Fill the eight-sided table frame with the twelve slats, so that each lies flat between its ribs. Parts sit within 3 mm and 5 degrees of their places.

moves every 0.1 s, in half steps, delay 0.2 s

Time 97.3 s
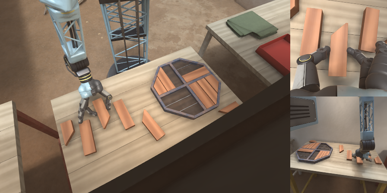C561 R445686332526582449413497451049t500463675i530611668m500535677r470611668e459518357

R500458500i500492505r500492505
R500478500500500500500i500492505r500492504
hold
hold
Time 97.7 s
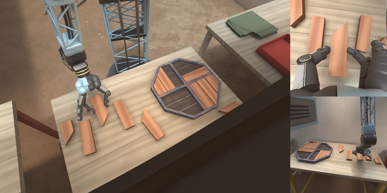C561 R445678331526582449413497451049t500463675i530601674m500535677r470601674e459509359

Rr500496502
R502498504
R518496512500494500500e520500498
R541494523498486502500e530498497
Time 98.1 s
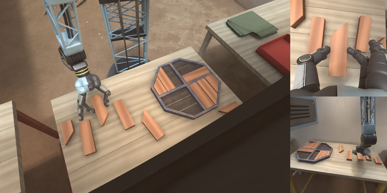C561 R445678332526582449413497451049t500463675i530598675m500535677r470596676e459510359

R567494537498478504500e542498497
R585496548498472504500e550500497
R593498554498468502500e560504495
R597500556498466502500
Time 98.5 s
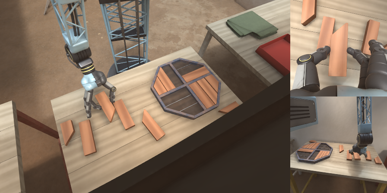C561 R457677339532582452421495439049t500463675i530598675m500535677r470595677e468509359

R597500556498466502500
R597502556498466502500e566510501
R595500556496466502500e572506500
R597500556496466502500e572510504
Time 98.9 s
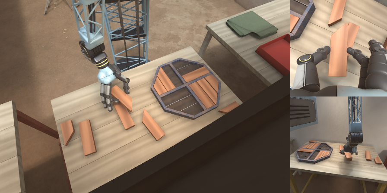C561 R477677350541582459438492422049t500463675i530598675m500535677r470595677e481510358

R597500556498466502500e570504506
R597502556498466502500e574508510
R597498554496466500500e578506512
R597500556496466500500
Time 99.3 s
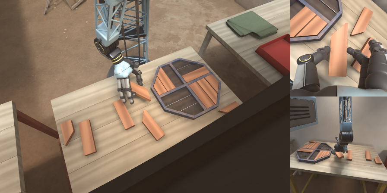C561 R497677362548582468459489410049t500463675i530598675m500535677r470594677e497511359

R597498556498466500500
R597500556498466500500e581500522
R597500556496466500500e585498526
R597500556496466500500e583498530
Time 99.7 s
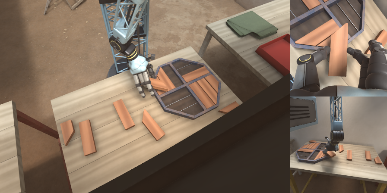C561 R517677374554581479482487403049t500463675i530598675m500535677r470594677e513512363

R597500554496466500500e581496534
R597498554496466500500e583494540
R599498554496466500500e577492542
R599498556496466498500e575492544
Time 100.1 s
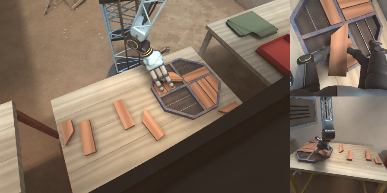C561 R538677386558581490506483402049t500463675i530598675m500535677r470594677e531512370

R595500556496466498500e571492544
R597500556498466498500e573490550
R595502554498468500500
R589504550496470498500
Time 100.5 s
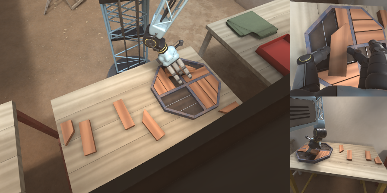C561 R558677397559580502530481406049t500463675i530598675m500535677r470594677e546510380

R565510537498478498500
R536516521498486500500
R514514508500494500500
R506508504
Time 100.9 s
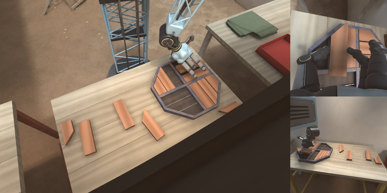C561 R572679405559580510545479413049t500463675i530598675m500535677r470594677e555510387

hold
R500500500
R500500500
hold
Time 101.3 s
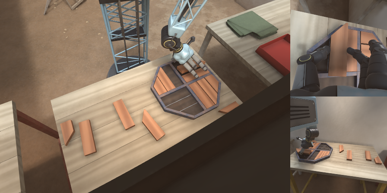C561 R573681406559580511545479413049t500463675i530598675m500535677r470594677e556512387

R500500500
R500500500498498500500
hold
R500498500500500500500
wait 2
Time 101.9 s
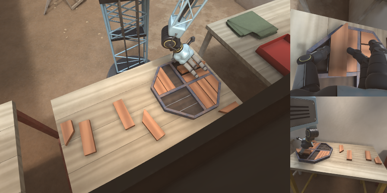C561 R573681406559580511546478414049t500463675i530598675m500535677r470594677e556512387

hold
R498500502
R498502502
R498506502
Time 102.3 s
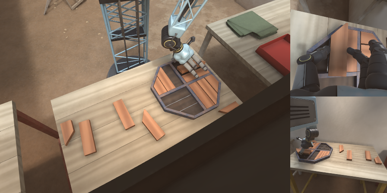C561 R573681406559580511546479414049t500463675i530598675m500535677r470594677e556512387

R500510500
R498514500e506516500
R498514500e508516502
R498514502
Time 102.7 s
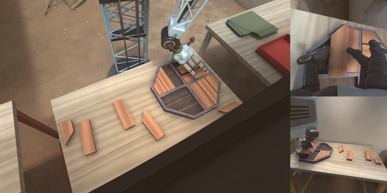C561 R573683406559580511546479414049t500463675i530598675m500535677r470594677e556514387

R498510502
R498508500
R500504500
hold
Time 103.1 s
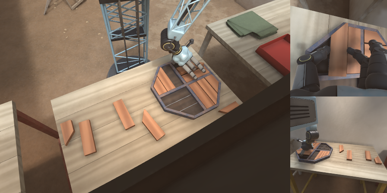C561 R573685407559580511546479414049t500463675i530598675m500535677r470594677e557516387

R500500500
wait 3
R500500502t500514497m500479495
Rt500499500m500499500
Rm500501500
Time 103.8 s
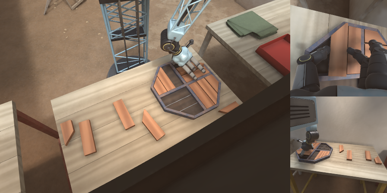C561 R573686407559580511546479414049t500463675i530598675m500535677r470594677e557517387

Rt500499500
R500500500t500499500
Rt500497500i500509495m500502500r500510495
Rt500495500i500515491m500504500r500517491
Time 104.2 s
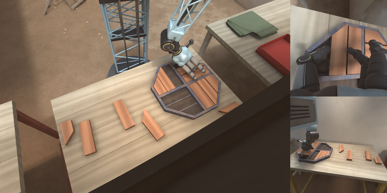C561 R573686407559580511546479414052t500462676i530598675m500537678r470594677e557517387

Ri500516490r500521487
Ri500513491r500520486
Ri500511491r500513490
R498486500i500510492r500509492
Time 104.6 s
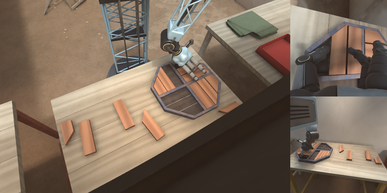C561 R573686407559580511546479414059t500458676i530612667m500540678r470612667e557517387

R496464498r500505496
R478450488500506500500i500505496
R449450475500514502500e468452489
R423464460502522504500t500498500m500503500e457466477
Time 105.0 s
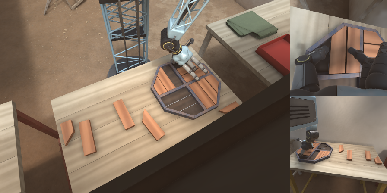C561 R572681406559580511545478414060t500457676i530624658m500541678r470624657e555511386

R409482452502524504500e449488465
R403496448502526504500
R401500448502526504500
R403500448502526506500e437502459
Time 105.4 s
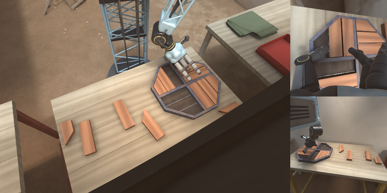C561 R556675398558582503532480407063t500456676i530625657m500543678r470624657e545507380

R403500448502526506500e437502463
R403500448502526506500e435502465
R403500448502526504500e437502467
R403498448502528504500
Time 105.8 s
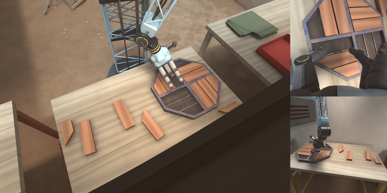C561 R536675387554584493515483403064t500456676i530625657m500543678r470624657e531508372

R403498448502528504500
R403498446502526504500e429494474
R403500446504526504500e433494477
R405500448504526506500e438494483
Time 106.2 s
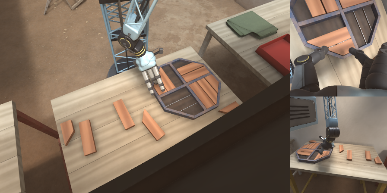C561 R516675376550585485496485401064t500456676i530625657m500543678r470624657e516507365

R405500448504526506500e438492485
R403498448502526504500e434494485
R403498446502526504500e432494488
R403498448504526504500e436494489
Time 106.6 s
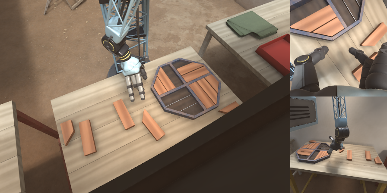C561 R496675364544587479478487403064t500456676i530625657m500543678r470624657e502506362

R405498446504526504500e438494493
R405498448504526504500e438494495
R403500448504526504500e440496495
R403498446504526502500e440496495
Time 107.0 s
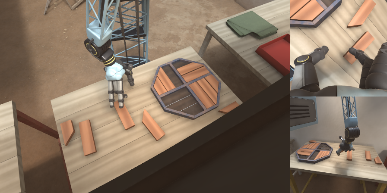C561 R476675353537589474461489409064t500456676i530625657m500543678r470624657e489505360

R405498446504526502500e442498497
R403498446504526502500e444500499
R403498448504528504500
R403498448504528504500
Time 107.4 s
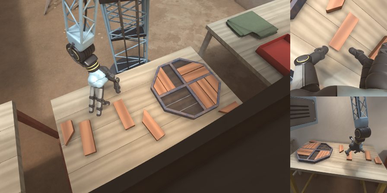C561 R456675342531590470445492417064t500456676i530625657m500543678r470624657e476504359

R405498448504526502500e450506501
R405498446504526502500
R405500446504526502500
R405500446504526502500
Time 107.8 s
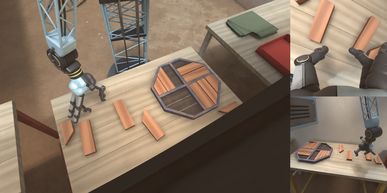C561 R435675331524592469430494429064t500456676i530625657m500543678r470624657e465505360

R403500448504526500500e458518501
R405500448504526500500e466526499
R409500448504524500500
R427506458504520502500
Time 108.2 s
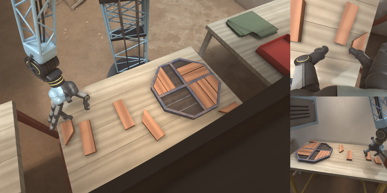C561 R415675320518593468418496443064t500456676i530625657m500543678r470624657e455509360

R447514473502514502500
R474516485500508502500
R490512492
R496504496
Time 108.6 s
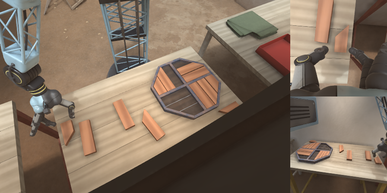C561 R401677312514594469411498454064t500456676i530625657m500543678r470624657e451516359

hold
R500500500
hold
hold
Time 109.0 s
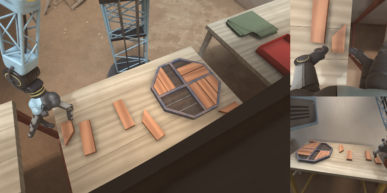C561 R400678312513594468411497455064t500456676i530625657m500543678r470624657e451516359

hold
R500522500
R500542500
R500552502
R498546500
R498540502
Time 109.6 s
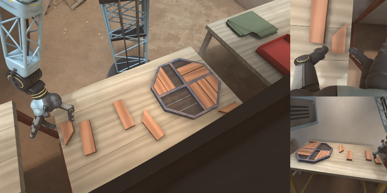C561 R401684312513594469411497454064t500456676i530625657m500543678r470624657e449522359

R500532500
R500518500
hold
hold
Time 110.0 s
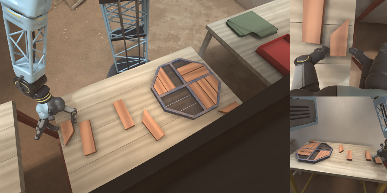C561 R400692312513594469411497454064t500456676i530625657m500543678r470624657e448528358

R502500502t500501500m500499500
Rt500505500m500495500
Rt500508500m500492500
Rt500511500m500489500
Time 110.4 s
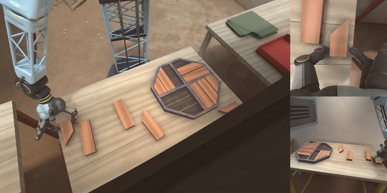C561 R400692312513594468411497455064t500456676i530625657m500543678r470624657e448528358

Rt500502500m500497500
Rt500509498i500498502m500485497r500498502
Rt500518495i500494505m500470491r500494505
Rt500526492i500491508m500461486r500491508
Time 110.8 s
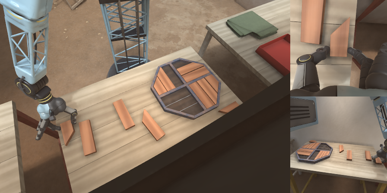C561 R400692312513594468411497455052t500461676i530624657m500537678r470624658e448528358

R500496500i500491507m500463486r500491507
R500484500t500528492i500492506m500461486r500492506
R500470500t500527492i500492506r500492506
R500454498i500492505m500461485r500492505
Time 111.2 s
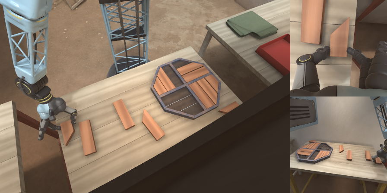C561 R400691312513594468411497455049t500463675i530614665m500535678r470614666e448527358

R500446500i500492505r500492505
R500448500i500495503r500496502
R500460502i500494503r500495503
R500478502i500494503r500495503
